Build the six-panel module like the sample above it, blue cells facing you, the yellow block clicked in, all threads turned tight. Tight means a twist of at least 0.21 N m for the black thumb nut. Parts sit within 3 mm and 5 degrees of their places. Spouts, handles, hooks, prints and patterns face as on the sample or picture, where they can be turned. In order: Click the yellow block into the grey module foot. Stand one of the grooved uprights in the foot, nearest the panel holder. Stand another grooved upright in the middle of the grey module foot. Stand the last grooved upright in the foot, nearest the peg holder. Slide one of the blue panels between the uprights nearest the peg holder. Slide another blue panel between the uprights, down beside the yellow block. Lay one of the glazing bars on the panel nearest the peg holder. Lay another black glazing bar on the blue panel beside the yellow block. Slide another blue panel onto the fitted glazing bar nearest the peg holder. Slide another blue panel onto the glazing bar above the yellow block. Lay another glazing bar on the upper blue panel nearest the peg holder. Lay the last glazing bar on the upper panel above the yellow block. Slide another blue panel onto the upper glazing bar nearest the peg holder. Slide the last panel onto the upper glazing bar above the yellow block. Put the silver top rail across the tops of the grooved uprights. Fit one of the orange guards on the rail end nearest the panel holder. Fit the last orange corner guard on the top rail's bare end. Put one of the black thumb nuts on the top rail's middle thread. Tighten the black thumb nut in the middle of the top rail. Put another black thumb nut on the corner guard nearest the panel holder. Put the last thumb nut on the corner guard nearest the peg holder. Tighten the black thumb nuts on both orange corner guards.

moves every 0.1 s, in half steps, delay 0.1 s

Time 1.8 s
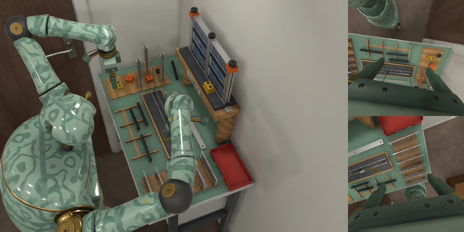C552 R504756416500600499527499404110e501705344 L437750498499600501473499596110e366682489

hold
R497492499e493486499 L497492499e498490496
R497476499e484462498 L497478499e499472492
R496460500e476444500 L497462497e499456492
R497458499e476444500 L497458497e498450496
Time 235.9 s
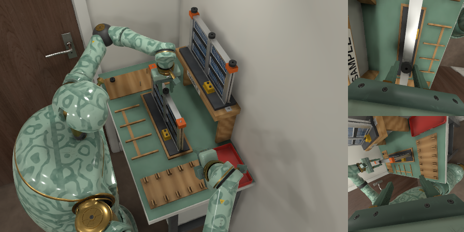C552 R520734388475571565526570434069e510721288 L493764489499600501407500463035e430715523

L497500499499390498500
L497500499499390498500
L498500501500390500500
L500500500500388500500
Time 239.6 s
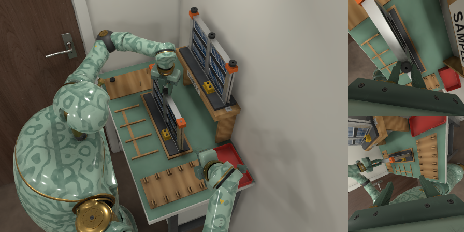C552 R520734388475571565526570434069e510721288 L493764489499600500585501447027e432723524

L501498502502612499500
L501498502502612499500
L503498501502612499500
L503498501502612499500
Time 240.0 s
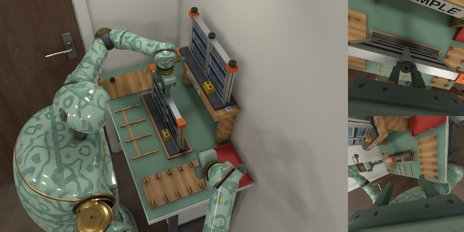C552 R520734388475571565526570434069e510721289 L492764489499600500521501402027e431720524

L504498500502612499500
L504496500502612499500
L504496498502612499500
L504496498502612499500
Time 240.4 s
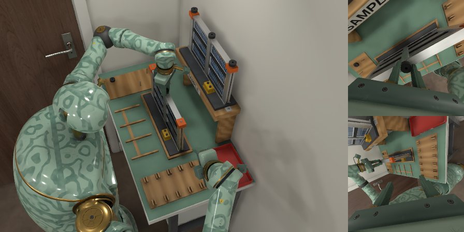C552 R520734388475571565526570434069e510721289 L492764490499600501444500417027e430717524

L503496497502612499500
L505496496500610500500
L505494496500612500500
L502494495500612500500
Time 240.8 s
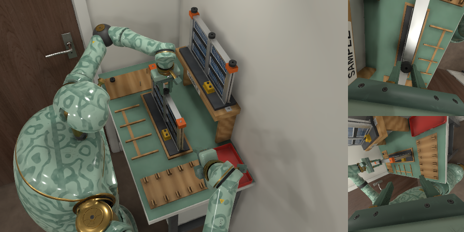C552 R520734388475571565526570434069e510721289 L493764490499600501401499483027e430715523

L502494495500612500500e499480494
L502494495500610500500
L502494495500604500500
L502494495500568500500
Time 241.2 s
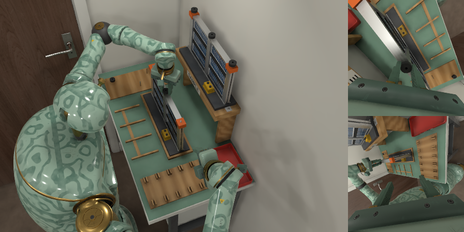C552 R520734388475571565526570434069e510721288 L493764490500600501419499559027e429712523

hold
hold
hold
L500494496500500500510
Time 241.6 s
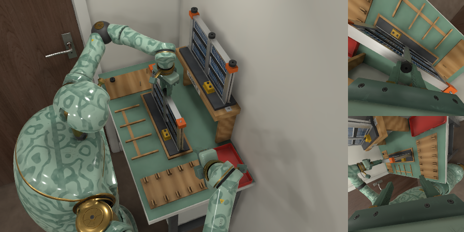C552 R520734388475571565526570434069e510721288 L493764490500600501433499574027e429712523

L500494496500500500508
hold
hold
L498500501500476500500
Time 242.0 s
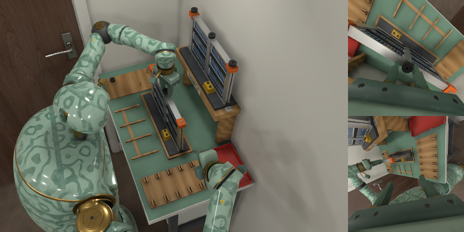C552 R520734388475571565526570434069e510721288 L493764489500600501433499574035e430712523

L498500501500434500500
L498500501500402500500
L498498501500392500500
L497500499500390500500
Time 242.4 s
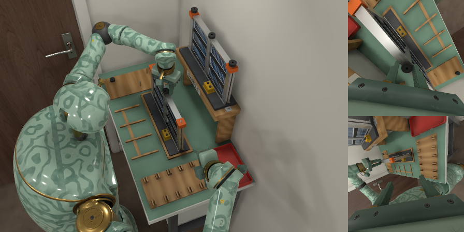C552 R520734388475571565526570434069e510721288 L493764489499600501405499531035e430713523

L497500499499390498500
L497500499499390498500
L498500501500390500500
L500500500500390500500
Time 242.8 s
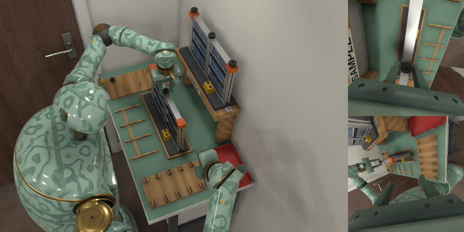C552 R520734388475571565526570434069e510721288 L493764489500600501412500453035e430716524

L500500500500390500500
L499500498500390500500
L497500499502390499500
L497500499502390499500
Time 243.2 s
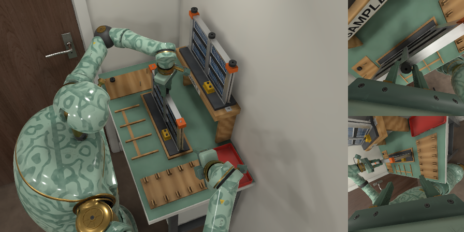C552 R520734388475571565526570434069e510721288 L493764489499600501473501404035e431719524

L499498498499390498500
L499498498499388498500
L500500500500390500500
L500500500500392500500e505504498
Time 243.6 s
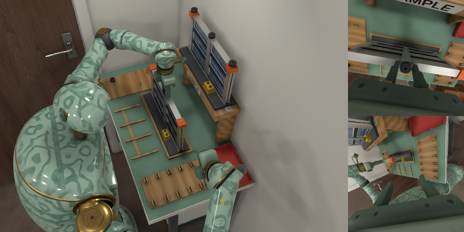C552 R520734388475571565526570434069e510721288 L493764489500600501550501414035e432722524

L500500500500390500500
L499498498500390500500
L499500498500390500500
L500500500500390500500
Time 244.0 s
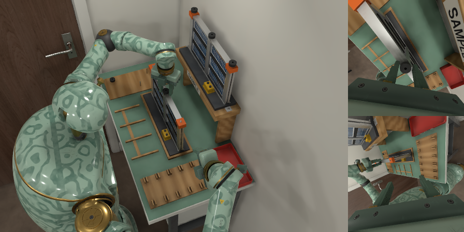C552 R520734388475571565526570434069e510721288 L493764489499600501594501467035e432723524

L500498500500390500500
L500498500500388500500
L500498500500390500500
L500500500500390500500
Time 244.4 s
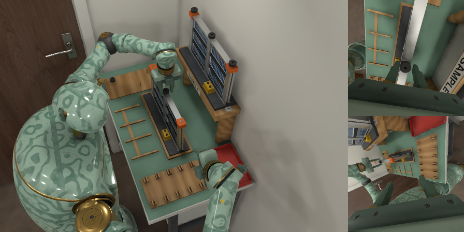C552 R520734388475571565526570434069e510721288 L493764489499600501589501545035e433727524

L500500500500392500500
L500498500500414500500
L498498501500456500500
hold
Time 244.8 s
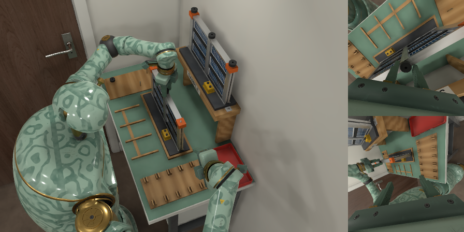C552 R520734388475571565526570434069e510721288 L493764489499600500532500595035e434731523

hold
L499500498500502500465
hold
hold
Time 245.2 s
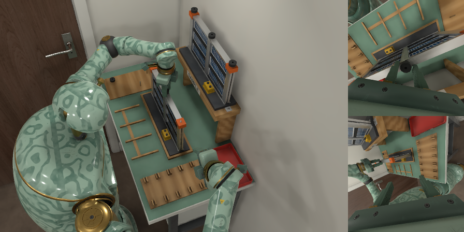C552 R520734388475571565526570434069e510721288 L493764489499600500530500595027e434731523

hold
L500498500500524500500
L500498500500566500500
L500498500500598500500
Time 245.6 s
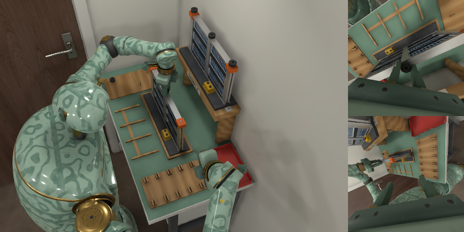C552 R520734388475571565526570434069e510721288 L493764489499600500542500591027e434730523

L500498500500610500500
L500498500500610500500
L500498500500610500500
L501498502500612500500
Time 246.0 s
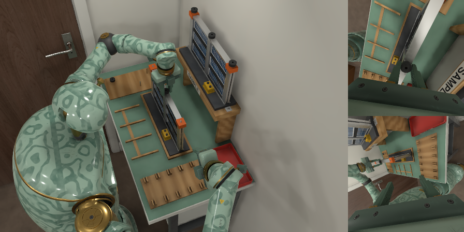C552 R520734388475571565526570434069e510721288 L493764489499600501594501534027e433726524

L501498502500610500500
L501498502500610500500
L501500502500612500500
L501500502500612500500
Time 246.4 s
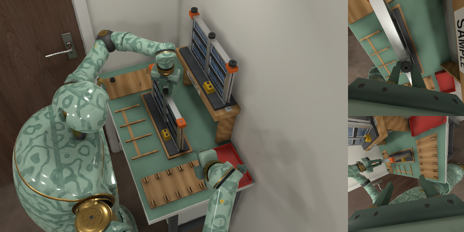C552 R520734388475571565526570434069e510721288 L493764489499600501590501456027e432722524

L501498502500610500500
L503498501500610500500
L503498501500612500500
L502498499502612499500
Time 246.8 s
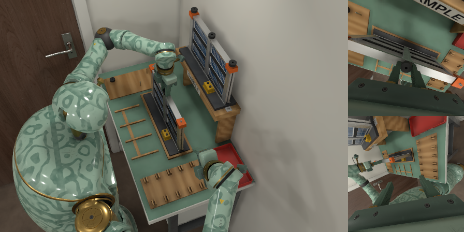C552 R520734388475571565526570434069e510721288 L492764489499600500531501405027e431720524

L502498499502610499500
L504498498502610499500
L504498498500612500500
L504498498500612500500
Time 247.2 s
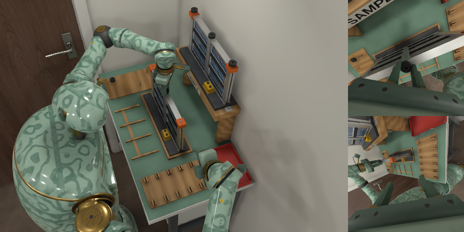C552 R520734388475571565526570434069e510721288 L492764490499600501453500412027e430717524

L505496498500612500500
L505496496500610500500
L505496496500610500500
L504496494500610500500
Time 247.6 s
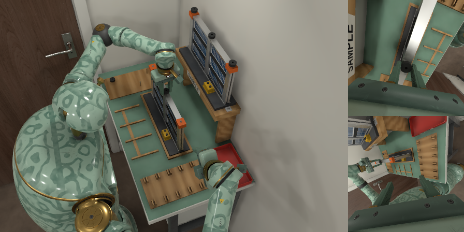C552 R520734388475571565526570434069e510721288 L493764490499600501404500473027e430715523

L502496495500612500500
L502496495500612500500
L502494495500612500500
L502494495500588500500
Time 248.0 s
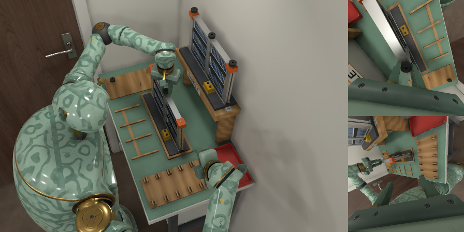C552 R520734388475571565526570434069e510721288 L493764490500600501414499551027e429713523

L500494496500544500500
L500494496
hold
hold
